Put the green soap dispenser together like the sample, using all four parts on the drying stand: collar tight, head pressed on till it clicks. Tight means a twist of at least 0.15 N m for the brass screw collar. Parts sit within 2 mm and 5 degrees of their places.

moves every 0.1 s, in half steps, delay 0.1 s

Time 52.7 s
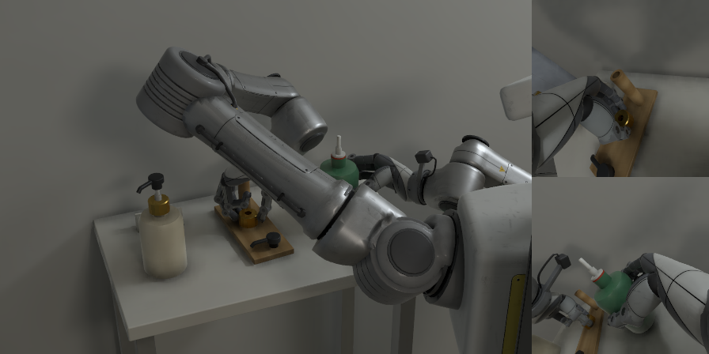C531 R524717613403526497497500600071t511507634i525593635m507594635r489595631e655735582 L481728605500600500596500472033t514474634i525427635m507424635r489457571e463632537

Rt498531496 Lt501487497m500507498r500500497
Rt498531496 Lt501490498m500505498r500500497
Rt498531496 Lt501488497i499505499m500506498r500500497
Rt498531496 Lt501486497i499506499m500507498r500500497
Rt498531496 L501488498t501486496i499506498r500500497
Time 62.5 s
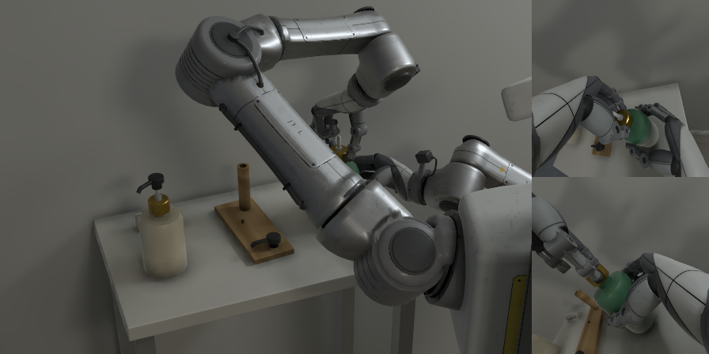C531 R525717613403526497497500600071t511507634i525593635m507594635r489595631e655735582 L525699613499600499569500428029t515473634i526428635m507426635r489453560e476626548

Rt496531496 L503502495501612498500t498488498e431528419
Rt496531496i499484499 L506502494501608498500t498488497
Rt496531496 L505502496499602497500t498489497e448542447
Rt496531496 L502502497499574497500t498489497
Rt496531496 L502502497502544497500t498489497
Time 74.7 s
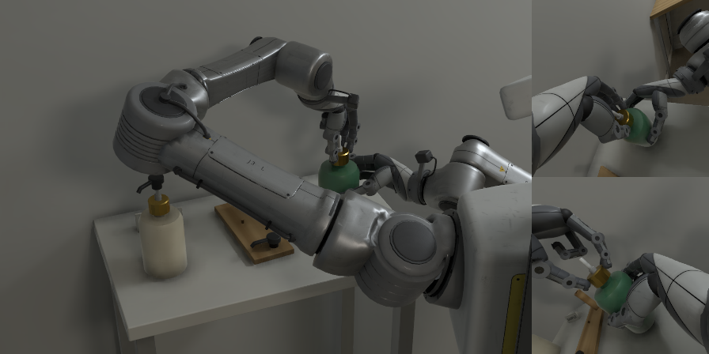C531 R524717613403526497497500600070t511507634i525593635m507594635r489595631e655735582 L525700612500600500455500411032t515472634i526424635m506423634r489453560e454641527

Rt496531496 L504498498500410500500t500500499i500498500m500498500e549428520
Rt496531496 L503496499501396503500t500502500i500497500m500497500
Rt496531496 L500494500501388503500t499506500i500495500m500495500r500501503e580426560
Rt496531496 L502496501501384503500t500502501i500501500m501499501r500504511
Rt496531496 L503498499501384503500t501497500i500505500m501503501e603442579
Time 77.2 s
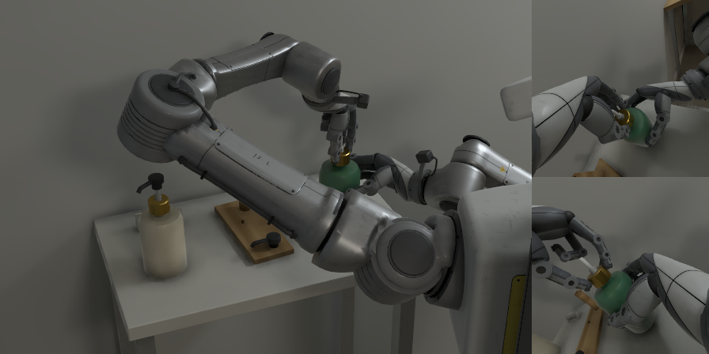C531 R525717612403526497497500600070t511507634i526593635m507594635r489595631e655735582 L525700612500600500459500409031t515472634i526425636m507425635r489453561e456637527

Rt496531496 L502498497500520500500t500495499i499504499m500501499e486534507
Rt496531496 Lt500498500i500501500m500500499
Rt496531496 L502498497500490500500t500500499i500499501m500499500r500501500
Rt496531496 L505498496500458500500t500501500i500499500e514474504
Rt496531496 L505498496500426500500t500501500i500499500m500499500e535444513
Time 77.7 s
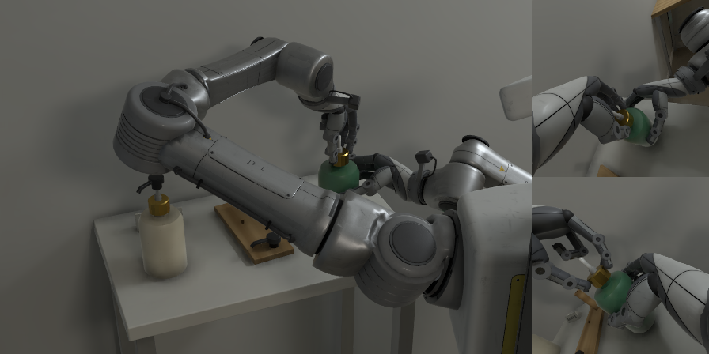C531 R524717613403526497497500600070t511507634i525593635m507594635r489595631e655735582 L525700612500600500457500410033t515473634i526424636m507424635r489454561e454641527

Rt496531496 L504496498500404500500t500501500i500498500e556422527
Rt496531496 L502496501501392503500t499504500i500496500m500497500
Rt496531496 L500496500501388503500t499506500i500494500m500495500r500501504e584430565
Rt496531496 L500496500501384503500t500498500i500505499m500499500r500502511
Rt496531496 L500496500501382503500t501495500m501500500r500502510e606446579
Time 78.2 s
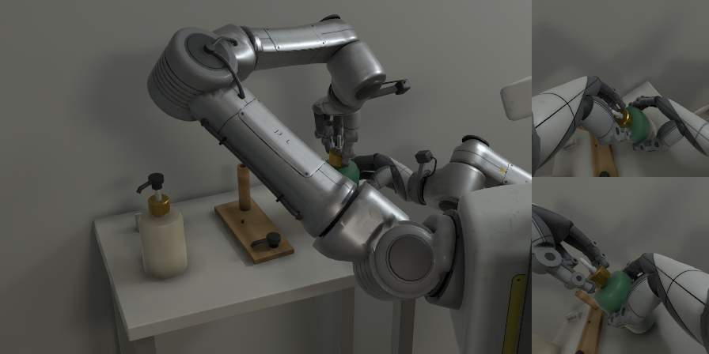C531 R524717613403526497497500600070t511507634i525593635m507594635r489595631e655735582 L525700612502600499552498414042t514477634i526421636m507418635r489456565e472622539

Rt496531496 L502494501501388506500t501495500i500506500m501500500e588480584
Rt496531496 L503496499501406506500t501496500i499499500m500499500e540536588
Rt496531496 L499498497499426504500e500588588
Rt496531496 L493498496499446502500t500497500e484594568
Rt496531496 L497500498t500500501e491556535
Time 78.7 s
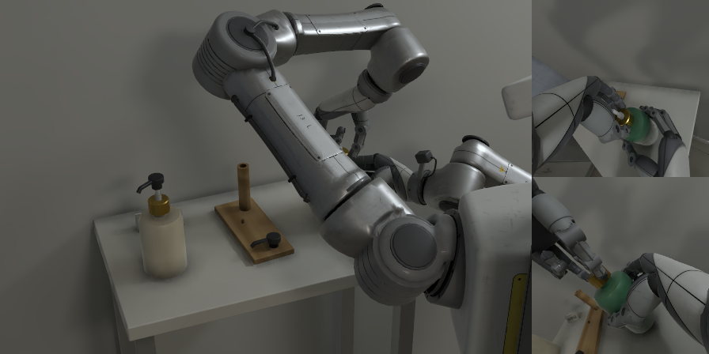C531 R524717613403526497497500600070t511507634i525593635m507594635r489595631e655735582 L525700612501600500595499470035t515472634i525422636m507419635r489457571e481627555

Rt496531496r500495500 L501498498501508503500t500497499i500503499m500502499r500500499e498506503
Rt496531496 L503496499502548504500t501492498i500505499m500504499r500500497e492470468
Rt496531496 L503496499502578501500e477454437
Rt496531496 L501496496501600498500t500494499i500503500r500500497e458462415
Rt496531496 L501496496501612498500t500493499i500504500r500500497
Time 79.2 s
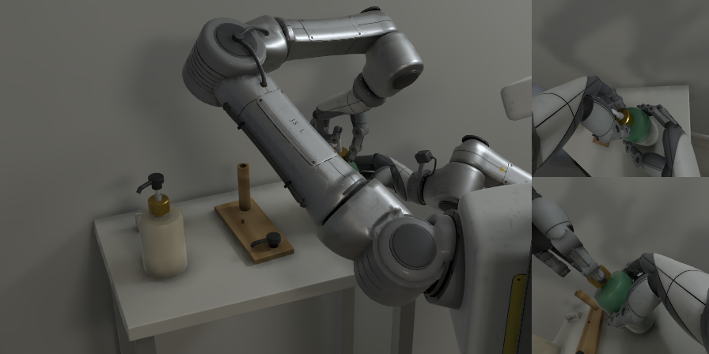C531 R524717613403526497497500600070t511507634i525593635m507594635r489595631e655735582 L525700612500600499581500441032t515471634i526424635m507422634r489457569e477628553

Rt496531496 L501496496501616498500t500492498i499505499m500501500r500500497e424520412
Rt496531496 L501498498501614498500t500491498i499506499m500502500r500500497e429530418
Rt496531496 L501498498501610498500t500491498r500499497
Rt496531496 L501496498502596497500t500490498i499507499m500504500r500499497e451538447
Rt496531496 L500496500502566497500t500490498m500504499r500499497
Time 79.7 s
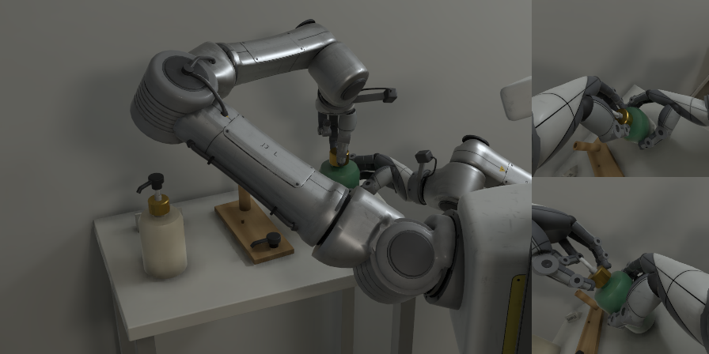C531 R525717613404526497497500600070t511507634i525593635m507594635r489595631e655735582 L525700612499600499493498400030t515470634i525424635m507423635r489456564e461631532

Rt496531496 L500496500502538497500t500490498r500499498
Rt496531496 L503496499501526498500t500491498i500505499m500502499r500499498
Rt496531496 L502496497501524498500t500492498m500501500r500498499
Rt496531496 L502496497501526498500t500492498i500504499e488520500
Rt496531496 L504498498501526498500t500493498e484536506
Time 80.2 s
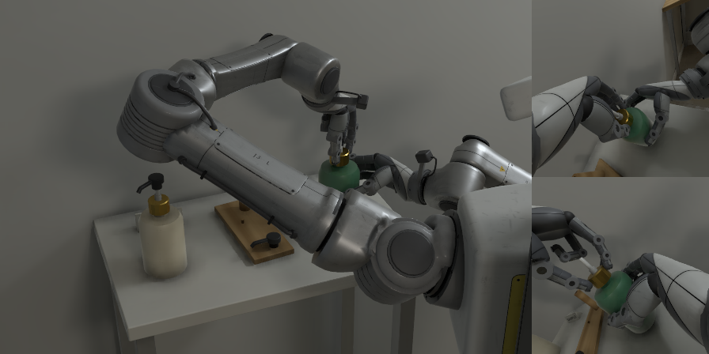C531 R525717613403526497497500600070t511507634i525593635m507594635r489595631e655735582 L525700612499600500460500408030t515470634i526425636m507423635r489454560e456636527

Rt496531496 L504498498501518498500t500493498m500502499
Rt496531496 L502498497500508500500t500492498e494520506
Rt496531496m500491499 Lt500491498
Rt496531496 Lt500490498i499504499m500503499
Rt496531496 Lt500490498
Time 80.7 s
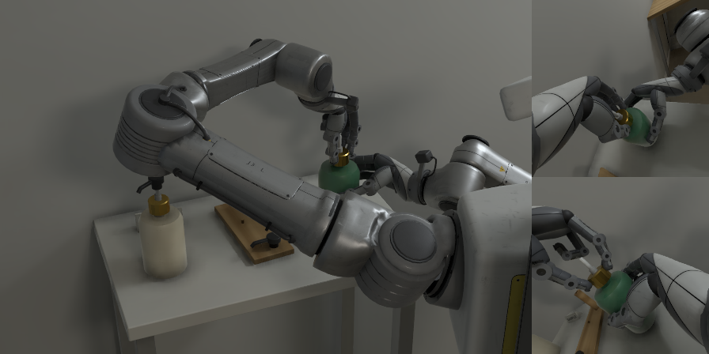C531 R525717613403526497497500600070t511507634i525593635m507594635r489595631e655735582 L525700612500600500451500413030t515471634i526425635m506423635r489453560e454642528

Rt496531496 Lt500495499i500502500m500501500
Rt496531496 L501496498500498500500t500501500i501500500m500499500
Rt496531496 L501496498500478500500i500499500e508484503
Rt496531496 L504498498500446500500t500501500m500499500e522460507
Rt496531496 L506498499500418500500i500499500m500499500e541432517
Rt496531496 L503496499500402500500t500501500i500499500m500498500
Rt496531496 L500496500501392503500t499505500i500495500m500495500
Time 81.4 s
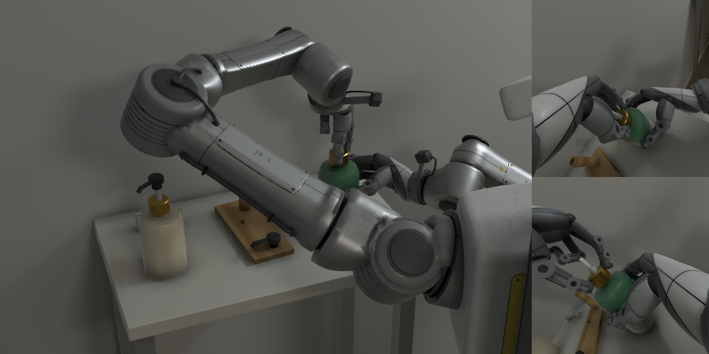C531 R524717613403526497497500600070t511507634i525593635m507594635r489595631e655735582 L525700612501600499491499400034t515473634i526424635m506421635r489453560e457635529

Rt496531496 L501498498499386504500t499507500r500502505e591430569
Rt496531496 L503496499499384504500t501496500i500504500m500503501r500503511
Rt496531496 L503496499499384504500t501494500i500505500m500504501r500503510e605450581
Rt496531496 L503496499499394504500i500505500m500505500e573498586
Rt496531496 L504500498499414504500t500500499i500505500m500505500e525556590
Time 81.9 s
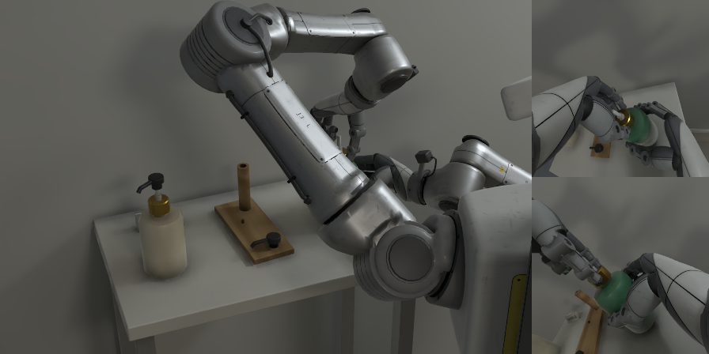C531 R524717613403526497497500600070t511507634i525593635m507594635r489595631e655735582 L525700612501600500579499439034t515473634i526424635m506421636r489457571e479618544

Rt496531496 L499502497499430502500t500501500i499500500m500505500e490598584
Rt496531496 L496502495499454502500i499500500m500505500e485584559
Rt496531496 L499502494497482501500t500498499i499503499m500501499
Rt496531496 L505498496499524502500t501492499i500506499m500501499r500500498e495496492
Rt496531496 L507498497500560500500t501490498i500506499m500502499r500500497e486466460
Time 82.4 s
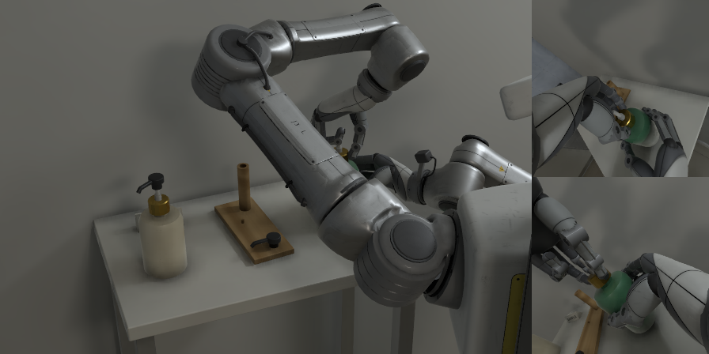C531 R524717613404526497497500600070t511507634i525593635m507594635r489595631e655735582 L524700612501600500597499476032t515474634i526426635m506426635r489457571e480633559

Rt496531496 L504498498500588500500t500492499m500503499r500500497e471454431
Rt496531496 L502498497500604500500t500492499i499507499m500504499r500500497e452472416
Rt496531496 L502498497500612500500t500491498r500500497e433502413
Rt496531496 L502498497501614498500t500490497i499508498r500500497e424526415
Rt496531496 L501500496501614498500t500490497r500500497e428536420
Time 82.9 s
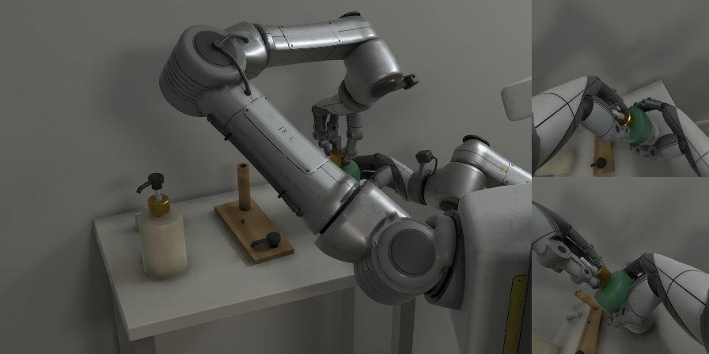C531 R525717613403526497497500600070t511507634i525593635m507594635r489595631e655735582 L525700612499600499545500411030t515472634i526426636m506426635r489457566e470626542

Rt496531496 L502500494499610497500t500490498r500499497
Rt496531496 L502498497499588497500t500491498r500499497e457536455
Rt496531496 L501498498502554497500t500491498r500499497
Rt496531496 L504498498502534497500t500491498r500499498
Rt496531496 L504498498499526497500t500491498
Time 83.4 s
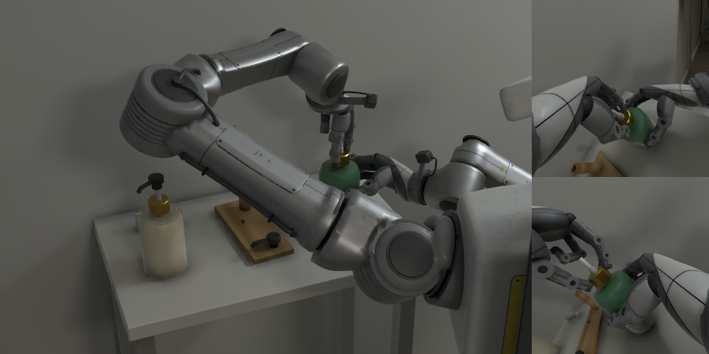C531 R525717612403526497497500600070t511507634i526592635m507594635r489595631e655735582 L525700612499600501472500404030t515472634i526426635m506426635r489456562e457634528

Rt496531496 L502498497498524499500t500491498r500498499
Rt496531496 L502498497498524499500t500492499i499507499e489522502
Rt496531496 L505498496499524497500t500490498e484536506
Rt496531496 L503498495501516498500t500490498
Rt496531496 L502500497500506500500t500490498i499507498e494516506
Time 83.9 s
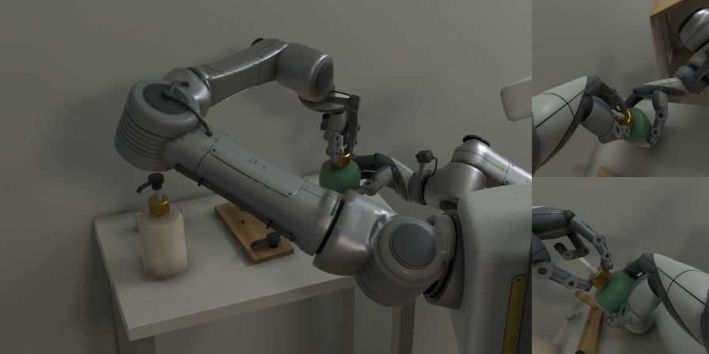C531 R525717612403526497497500600070t511507634i526592635m507594635r489595631e655735582 L525700612500600500451500413030t515472634i526426636m506427635r489453560e454640527

Rt496532496 Lt500490498
Rt496532496 Lt500490498
Rt496532496 L503498495t500491498i500506499
Rt496531496 L502498497498498499500t500496499i500503499m500501499
Rt496532496 L502498497498494499500t500501500i499500500m500499500
Rt496532496 L502498497500470500500i500499500e511478502
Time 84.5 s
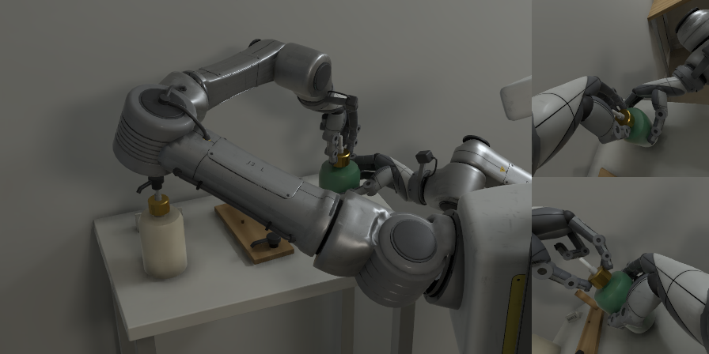C531 R525717612403526497497500600070t511507634i526592635m507594635r489595631e655735582 L525700612500600500452500413031t515473634i525425636m506426635r489453560e454642528

Rt496532496 L505498496500442500500t500501500i500499500m500499500e526454508
Rt496531496 L505498496500416500500t500501500i500499500e546430518
Rt496531496 L504498498499400502500t500502500i500498500m500499500
Rt496531496 L500496500501394503500t499505500i500494500m500496500r500501502e575428554
Rt496531496 L500496500501392503500t500499500i500502500m500499500r500503511
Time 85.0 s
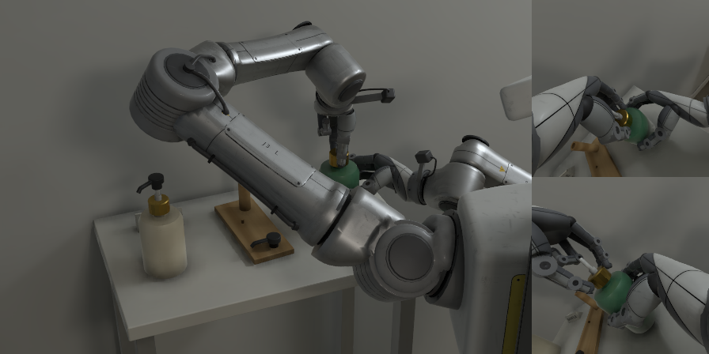C531 R524717613403526497497500600070t511507634i525593635m507594635r489595631e655735582 L525700612501600499512499401036t514475634i525423636m506422635r489453560e461630530

Rt496531496 L500496500501392503500t501494500i500506500e593444573
Rt496531496 L503496499499392504500t501494500i500506500m500501500
Rt496531496 L502496501499402504500t501495500i500500499e577486576
Rt496531496 L503496499499416504500t500497499i499504499m500502499e533540581
Rt496531496 L499498497501444503500t501491498i499508499m500505499r500500498e504556563
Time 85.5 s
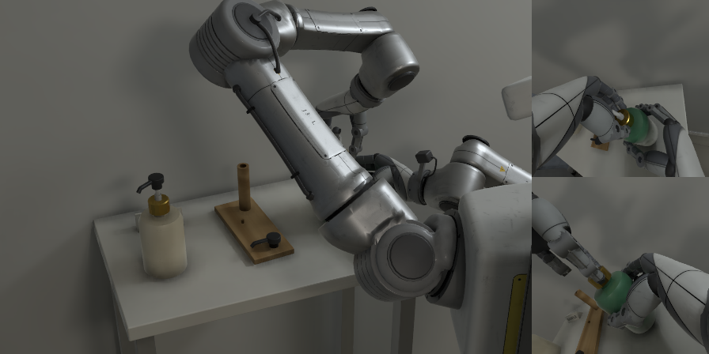C531 R525717613403526497497500600070t511507634i525593635m507594635r489595631e655735582 L525700612501600500586499448033t515472634i526424636m506422635r489456571e482618547

Rt496531496 L497500498501478503500t501486496i499511498m500508498r500500497
Rt496531496 L501498496501518503500t501485496r500500497e493500493
Rt496531496 L502498497500552500500t501483496i498511498r500500497
Rt496531496 L501498496500578500500t501484496r500500497
Rt496531496 L499498497500594500500t501484496i498511497m500505498r500500497
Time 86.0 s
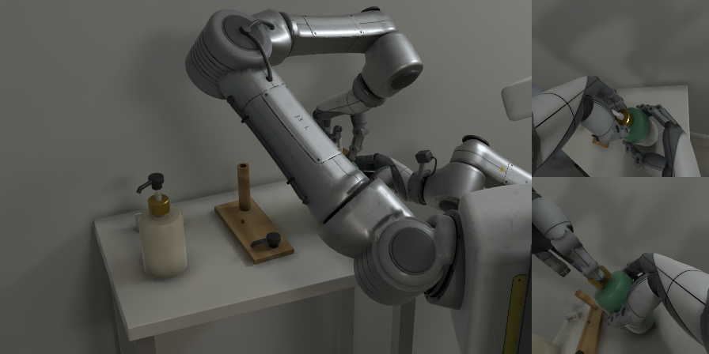C531 R525717613403526497497500600070t511507634i525593635m507594635r489595631e655735582 L525700612500600499581499442029t515471634i526426636m506425635r489456567e479624551

Rt496531496 L501498496502594501500t501484496r500499497e434520433
Rt496531496 L501498496503586499500t501484496r500499497
Rt496531496 L502498497501578498500t501484496r500499497e449524443
Rt496531496 L501498498501574498500t501484496r500499497
Rt496531496 L501498498501572498500t501484496e462526459
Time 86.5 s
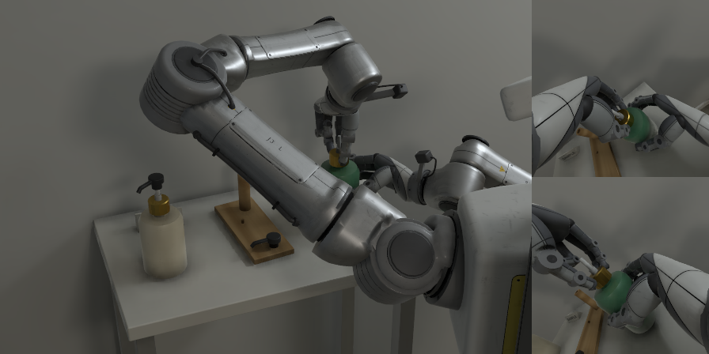C531 R524717613404526497497500600070t511507634i525593635m507594635r489595631e655735582 L525700612499600499517499401029t515471634i526426636m506425634r489455562e464629535

Rt496531496 L502500497499572497500t501484496r500499499
Rt496531496 L501498498501560498500t501485496
Rt496531496 L501498498501544498500t500485496m501506499
Rt496531496 L501498498501534498500t500485496
Rt496531496 L502498497501530498500t500485496i499510498e488524500
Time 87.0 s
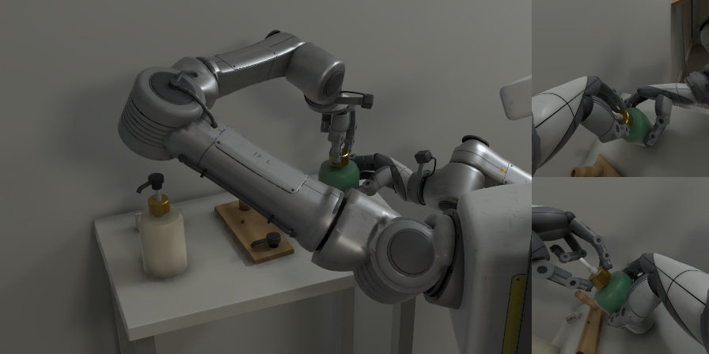C531 R524717613403526498498500600070t511507634i525593635m507594635r489595631e655735582 L525700612499600500466499406029t515470634i525426635m506424635r489454561e457636528

Rt496531496 L501500498501530498500t500485496m500507498e485536505
Rt496531496 L498500499500522500500t500485496i499508498m500508497e487534506
Rt496531496 Lt500485495i499507498
Rt496531496 Lt500485496
Rt496531496 Lt500485496
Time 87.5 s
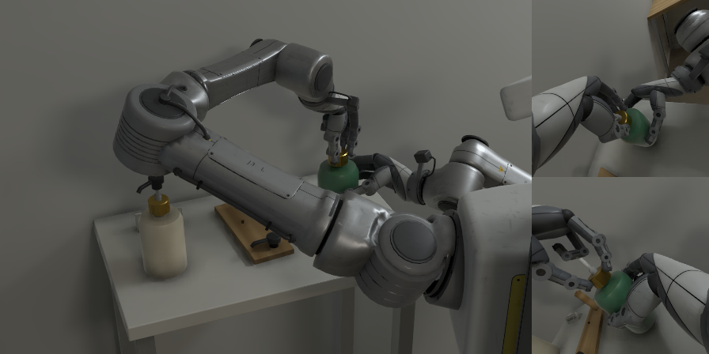C531 R524717613403526498498500600070t511507634i525593635m507594635r489595631e655735582 L525700612499600500451500413027t515470634i525429635m506424635r489454561e454642528

Rt496531496 L501498498500500500500t500485496
Rt496531496 Lt500485496
Rt496531496 Lt499485496
Rt496531496 L501498498t499485496
Rt496531496 Lt499485496
Rt496531496 Lt500493498i500503499m500504499
Rt496531496 L500498500t500501500i500501500m500501500
Rt496531496 Li500499500m500499500
Rt496531497
Rt496531497 Lt500499500i500499500m500499500
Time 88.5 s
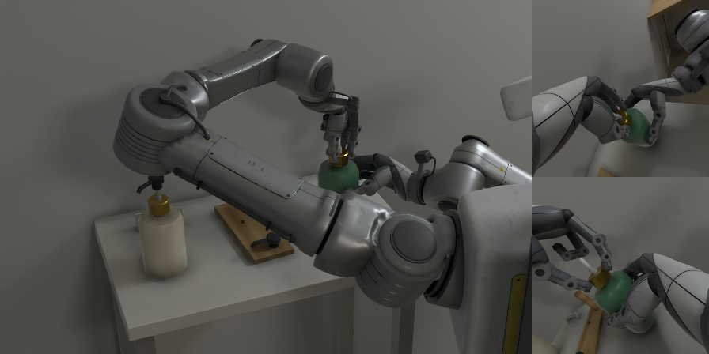C531 R524717613403526498498500600070t511507634i525593635m507594635r489595631e655735582 L525700612500600500451500413031t515472634i526428635m506423635r489454561e454642527

Rt496531497 Lt500501500m500499500
Rt496531496 Lt499504500i499495500m500495500
Rt496531496 L501498498t498510500i499489500m501492500r500502505
Rt496531496 Li499489500r500503507
Rt496531496 Li500494500m501497500r500502507
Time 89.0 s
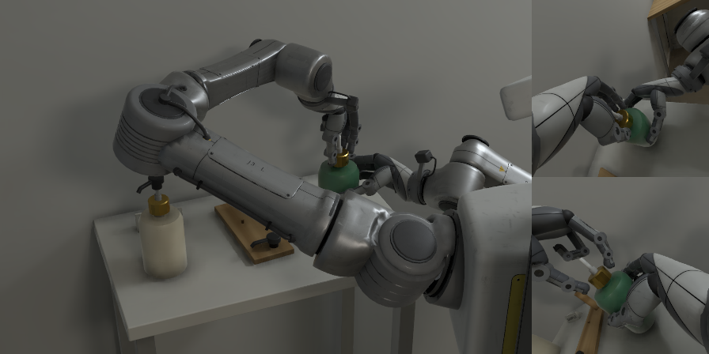C531 R524717613403526497497500600070t511507634i525593635m507594635r489595631e655735582 L525700612500600500451500413046t514479634i525419636m506416635r489455563e454642527

Rt496531496 Lt500501500i501499500m500501500r500500505
Rt496531496 Lr500500504
Rt496531496 Li500501500
Rt496531496
Rt496531496 L502492497
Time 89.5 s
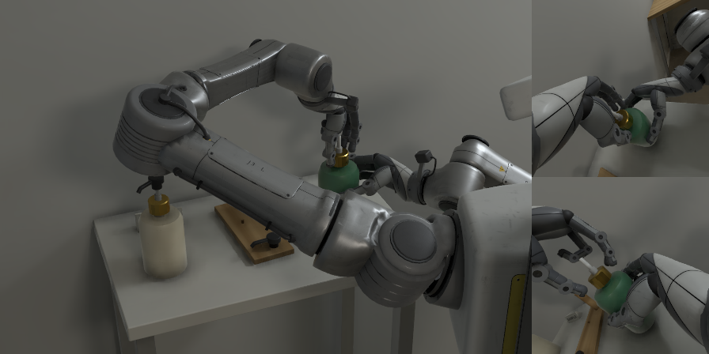C531 R524717613403526497497500600070t511507634i525593635m507594635r489595631e655735582 L525700612500600500451500413050t513482634i526416636m507416635r489457571e454642527

Rt496531496 L502484497
Rt496531496 L504468498
Rt496531496 L504450498e501500503
Rt496531496 L504448498
Rt496531496 L502460497
